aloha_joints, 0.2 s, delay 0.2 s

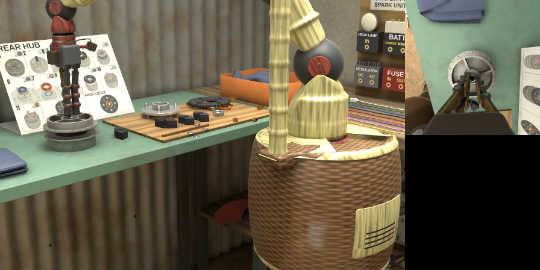R joints -45 28 21 70 0 61 -48, 512 491 950, 0 0 -100, 100 5 0, 14. Torso joints 153. Base. Camera -975 1071 1306, 79 -55 -27, -57 -82 -1
[-0.794, 0.492, 0.359, 1.229, 0.001, 1.058, -0.830, 0.10, 0.153, 0.000, 0.000, 0.000]

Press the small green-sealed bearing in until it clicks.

[-0.797, 0.500, 0.362, 1.228, 0.002, 1.049, -0.827, 0.10, 0.153, 0.000, 0.000, 0.000]
